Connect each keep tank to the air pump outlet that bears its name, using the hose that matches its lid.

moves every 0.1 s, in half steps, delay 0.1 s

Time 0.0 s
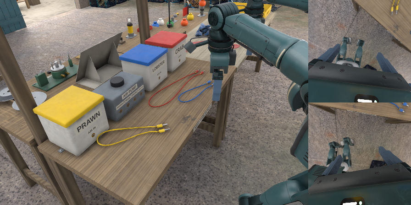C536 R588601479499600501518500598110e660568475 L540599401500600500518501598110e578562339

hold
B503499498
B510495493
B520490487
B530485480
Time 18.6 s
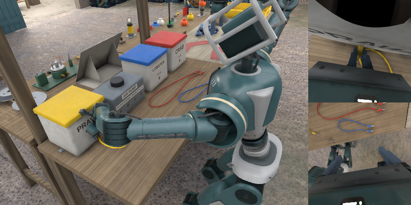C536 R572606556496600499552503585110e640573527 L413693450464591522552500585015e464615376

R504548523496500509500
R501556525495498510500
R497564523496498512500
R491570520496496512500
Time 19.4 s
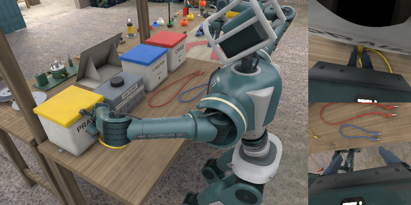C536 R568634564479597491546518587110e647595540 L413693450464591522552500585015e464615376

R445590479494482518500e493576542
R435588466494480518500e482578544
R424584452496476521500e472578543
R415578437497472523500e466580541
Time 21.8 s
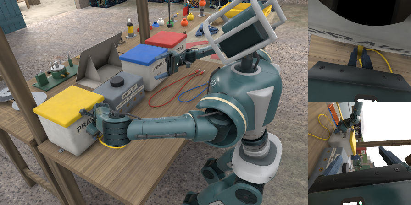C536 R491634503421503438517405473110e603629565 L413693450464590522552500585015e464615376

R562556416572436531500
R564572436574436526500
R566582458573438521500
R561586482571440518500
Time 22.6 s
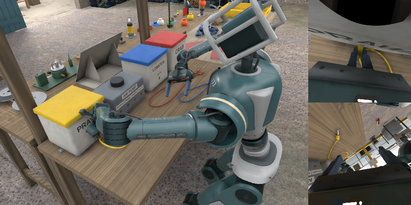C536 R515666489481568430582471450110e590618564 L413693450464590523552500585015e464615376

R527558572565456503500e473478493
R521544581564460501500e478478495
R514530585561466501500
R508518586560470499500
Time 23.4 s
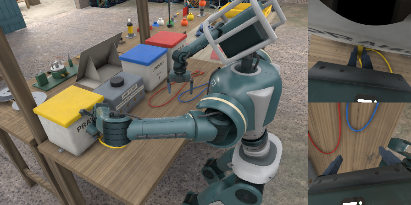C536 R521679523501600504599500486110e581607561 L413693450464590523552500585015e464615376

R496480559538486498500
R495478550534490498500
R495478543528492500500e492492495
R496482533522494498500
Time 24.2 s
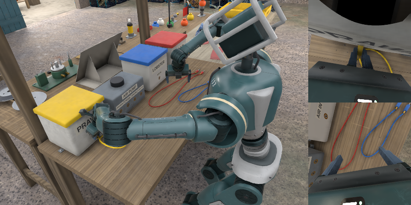C536 R519672540501591542600500498110e578603558 L413693450464590523552500585015e464615376

hold
hold
R500500500 L500498500
hold
hold
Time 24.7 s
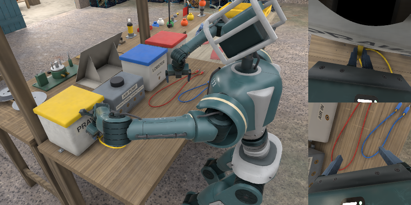C536 R519672540501591542600500498110e578603558 L413693450464591522552500585015e464615376

hold
R489508474502514499483 L500500500500500500516
R474516446502532499460 L503494498
R460524419503546501460 L517474490
R455528406501554502460 L531452474500498500500
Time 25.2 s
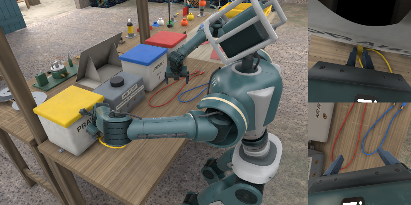C536 R515674533508590542598500483094e564603553 L414692450464591522552500585028e465614374

R451530396501560502460 L542442446499492498500
R448530391500564500460e394526421 L547448418497484495500
R447526389500564500460e408526417 L549462398496476493500e538500405
R446522388501566502468 L548470389496472493500e543518401
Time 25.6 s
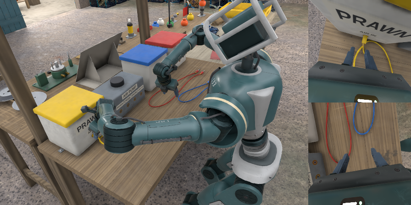C536 R505680510525590535582500442058e542609537 L423681437464591519545500589031e471610357

R448520387501566502500 L545476389497472495500e550522405
R447522389501564502500 L540480399498474497500
R453540402501556502500 L531486420499480498500
R461554420499544503500 L521492445499486498500
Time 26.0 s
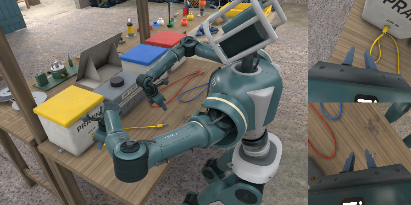C536 R494685487538590520546500411030e528618518 L432676415464592511528499596031e481615339

R474554448499528503500 L511496472499492498500
R484544470499516503500
R493526488
R496510498
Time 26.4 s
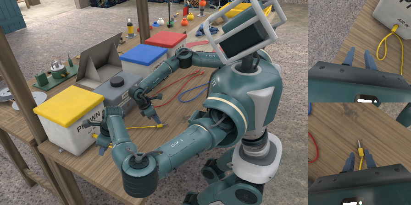C536 R489695476541590512528500404030e525625511 L434675410464593509523499597031e483616337

hold
R500500500500500500500
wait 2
R501502502
R502506503
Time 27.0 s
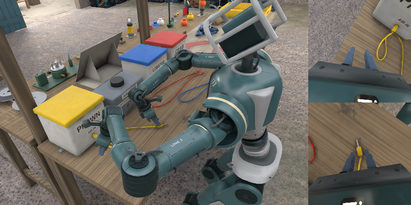C536 R489696476541591512528500404030e525625511 L434675410464593509523500597031e483616337

R504510502
R504510502500498500500
R503510501
R503510501
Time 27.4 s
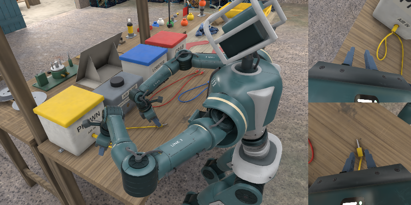C536 R489698477541591513529500404030e525626511 L434675410464593509523500597031e483616337

R503510501
R503510501
R500512500
R500512500
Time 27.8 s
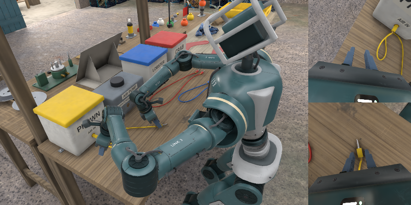C536 R490700477541591513529500404030e525627511 L434675410464593509523500597031e483616337

R500512500
R500510500
R500510500
R500510500
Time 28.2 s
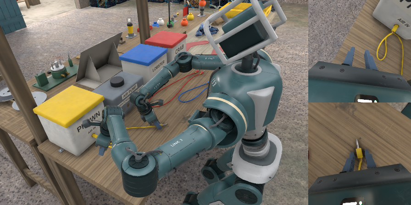C536 R490702477541591512529500404030e525629511 L434675410464593509523500597031e483616337

R500512500
R500500500
hold
hold
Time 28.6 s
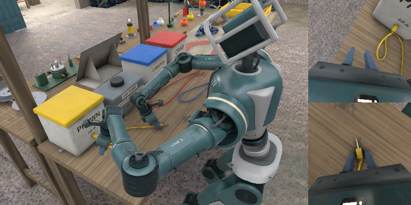C536 R490703477541590512529500404030e525629511 L434675410464593509523500597031e483616337

hold
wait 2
R500500500500500500470
hold
hold
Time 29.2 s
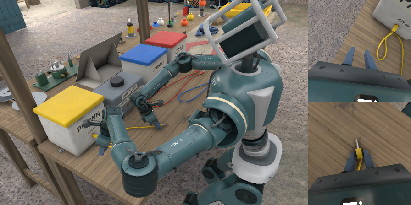C536 R490703477541591512529500404016e525629511 L434675410464593509523500597031e483616337

hold
hold
hold
R496470500500496500500
R489438502500488500500
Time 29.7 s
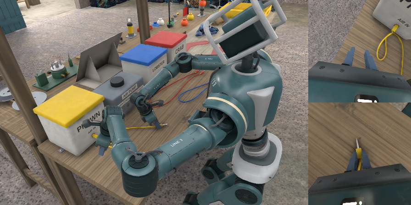C536 R490702477541590513529500404014e525628511 L434675410464593509523500597031e483616337

R484416505500464500500
R481412504499440498500
R477422504500428500500
R474436504500426500500
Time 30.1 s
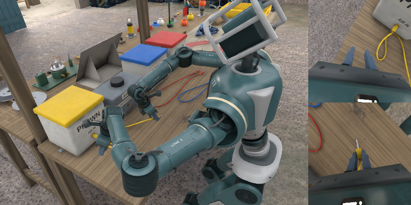C536 R486685478535591524557500418014e525617508 L434675410464593509523500597031e483616337

R471458506500424500500
R465476505500424500500
R461490505500422500500
R459498506499422498500
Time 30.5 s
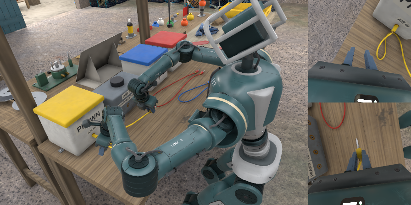C536 R480677479516591539592500461014e525611506 L434675410464593509523500597031e483616337

R457506507499422498500
R456514505498424501500
R455518503498424501500
R455522506500422500500
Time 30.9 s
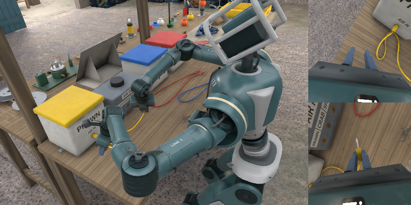C536 R471679480493591542599500517014e526611509 L434675410464593509523500597031e483616337

R453526507500424500500
R450530509497424499500
R441536514497428499500
R440542520500436500500
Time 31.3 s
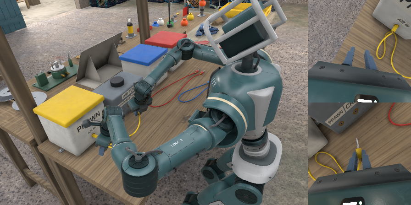C536 R460684482472591531574500567014e527614515 L434675410464593509523500597031e483616337

R450540521501456502500
R462532518500474500500
R480516510500490500500
R492506502
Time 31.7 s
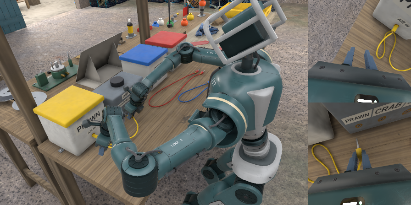C536 R450692486464591522553500585014e527620516 L434675410464593509523500597031e483616337

hold
R500500500500500500500
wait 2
R502500508501500502500
R501500518502500503500
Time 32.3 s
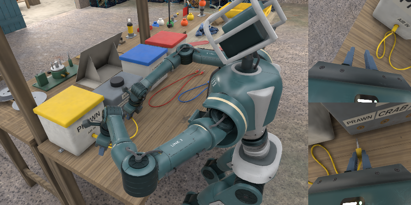C536 R450692487464590523552500585014e527620516 L434675410464593509523500597031e483616337

R501500525503500505500
R500500523503500505500
R495500519
R489500513
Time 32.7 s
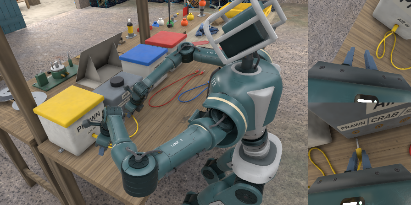C536 R450692491461589524552500585014e529619519 L434675410464593509523500597031e483616337

R486500511
R485500509
R485500507
R487500506
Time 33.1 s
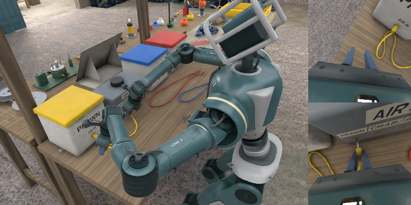C536 R447692493461589524552500585014e528621518 L434675410464593509523500597031e483616337

R491500505
R492500507499498503500
R496502505
R501502502500500500500
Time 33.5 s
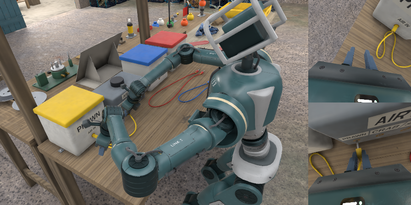C536 R445692494460588524551501586014e528621519 L434675410464593509523500597031e483616337

R498502501
R491500508
R482500516
R477500521
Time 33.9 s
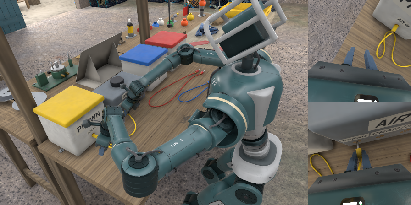C536 R444692495460589524552500586014e528622518 L434675410464593509523500597031e483616337

R474500523
R473500525
R469498530
R466498532
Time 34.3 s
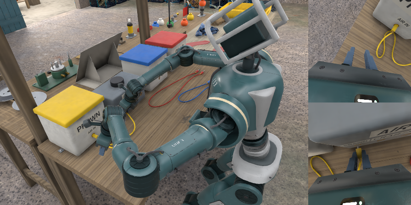C536 R442692496462590523551500586014e527623516 L434675410463593509523500597031e483616337

R466498532
R473496528
R478496525
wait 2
R487498517
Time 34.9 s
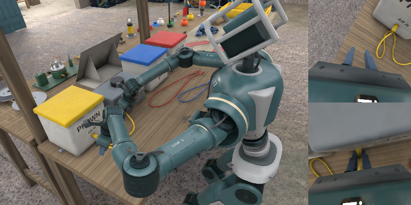C536 R440692497462590522551500586014e527624515 L434675410463593509523500597031e483616337

R495498508
R499498503
R504498500
hold
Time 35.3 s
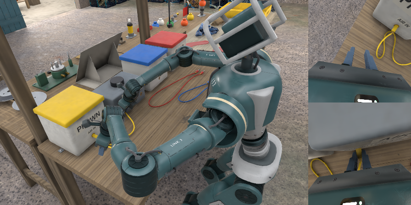C536 R440692497460589524551500586014e527623516 L434675410464593509523500597031e483616337

hold
R503496498
hold
R502498499500500500500
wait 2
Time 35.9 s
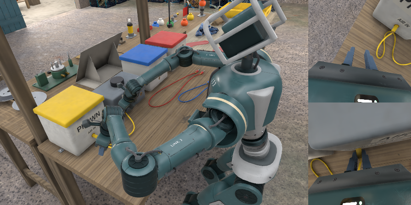C536 R440692497460589524551500586014e527623516 L434675410464593509523500597031e483616337

hold
R500500500
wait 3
R500500500500500500516
hold
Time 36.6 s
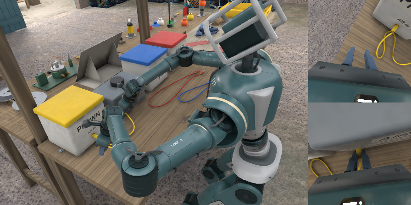C536 R440692497460589524552500586014e527623516 L434675410464593509523500597031e483616337

hold
hold
hold
R513482494500502500500
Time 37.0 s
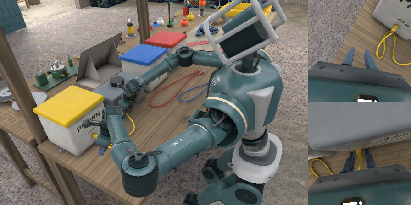C536 R440692497460589524552500586030e527623516 L434675410464593509523500597031e483616337

R529454487
R552444506502510499500
R575458543502522499500
R587476578499532498500
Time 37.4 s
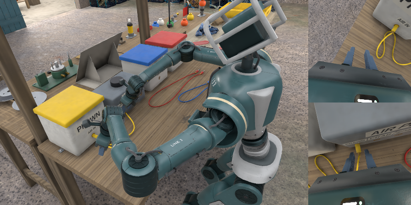C536 R448684498462589526556500583030e532614524 L434675410464593509523500597031e483616337

R591490597498536497500
R590498602498538497500
R591500604499540498500
R592500606499540498500
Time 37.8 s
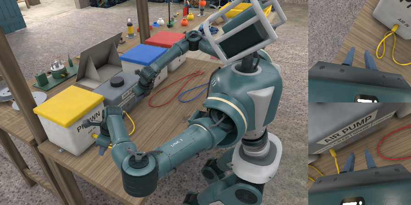C536 R467681517470589534575500566030e545609540 L434675410464593509523500597031e483616337

R592500606499538498500
R591500604499538498500
R589502601498538497500e576492548
R590502602499538498500e577494542
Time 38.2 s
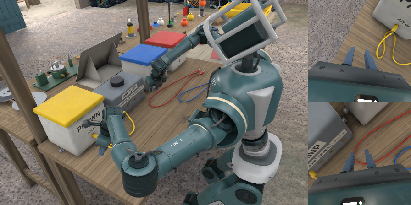C536 R487681539481590540591501542030e561608553 L434675410464593509523500597031e483616337

R590502602499538498500e579500539
R590502602499538498500e581502533
R589502601499538498500e580508529
R588502599502536499500e580512524
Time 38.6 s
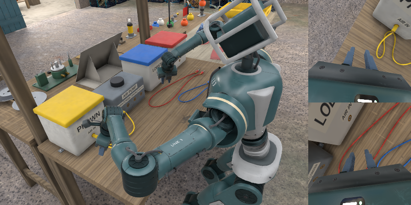C536 R506682561493591542599500516030e579608560 L434675410464593509523500597031e483616337

R588502599502536499500e577514519
R589504601500536500500e574514514
R586504600500536500500e573530512
R586504600502536499500
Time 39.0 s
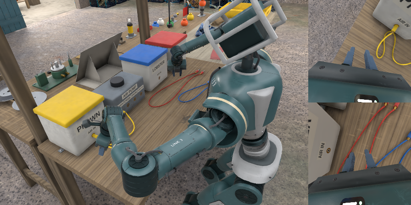C536 R524682582504591542599500489030e595612564 L434675410464593509523500597031e483616337

R588504599501536497500
R589504601500536500500
R588506599500536500500
R582520593502534499500
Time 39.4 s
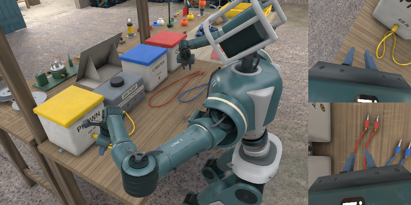C536 R543684603516591539593500463030e606617564 L434675410464593509523500597031e483616337

R569542580502532499500
R551552558502526499500
R533550536502518499500
R515534517500510500500e488504500
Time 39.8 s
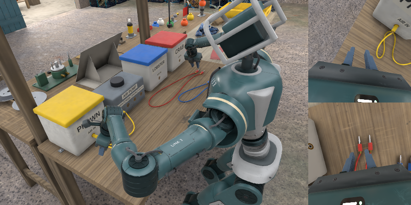C536 R557692619524591535583499444030e605621564 L434675410464593509523500597031e483616337

R504516507
hold
hold
hold
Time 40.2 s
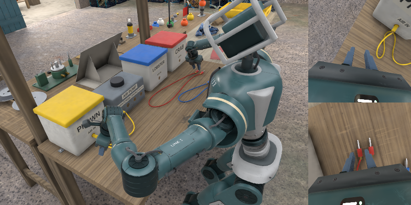C536 R558695620525591534581499442030e604621565 L434675410464593509523500597031e483616337

R498510501503504501500
R498518501503506501500
R498526501500506500500
R497528499500504500500
R497526499501502502500
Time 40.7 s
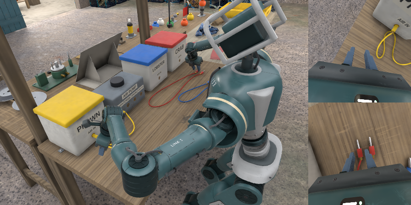C536 R558699620526590534579500438030e602622565 L434675410464593509523500597031e483616337

R500520500e498516501 Le500498500
R500512500e503514501
hold
R500502500
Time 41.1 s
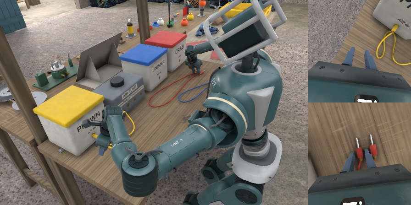C536 R557703620526590534578501438030e602624565 L434675410464593509523500597031e483616337

R500502500500500500470
hold
hold
hold
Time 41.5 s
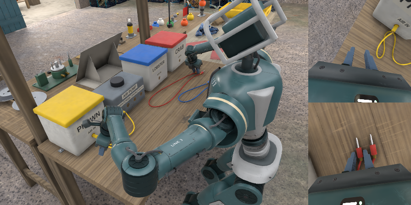C536 R557703620526590534578501438015e602624565 L434675410464593509523500597031e483616337

hold
hold
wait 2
R490476487
R479448473497496499500
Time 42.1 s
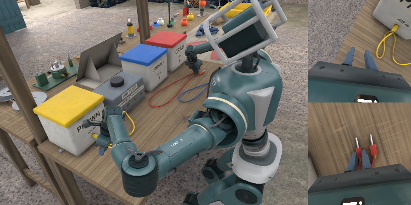C536 R557701619526590534578501438014e602624565 L434675410464593509523500597031e483616337

R465426453499480498500
R452420436500464500500
R445420424500452500500
R440424419497448499500
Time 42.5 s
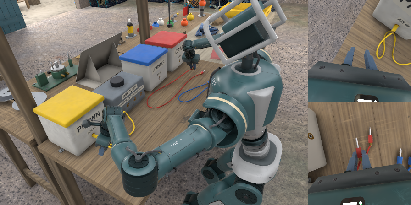C536 R547685607518590539591501458014e608619564 L434675410464593509523500597031e483616337

R436436413497448499500
R432454406499450498500
R426472400500452500500e472480500
R424488397498456501500e461478500
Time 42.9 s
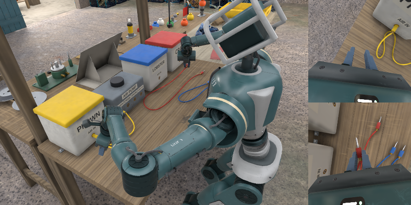C536 R533674587503590543600500494014e606615564 L434675410464593509523500597031e483616337

R424498397498458501500e448478499
R424504397499460498500e436488499
R423506395500460500500e430490496
R425508396498462501500e427488491
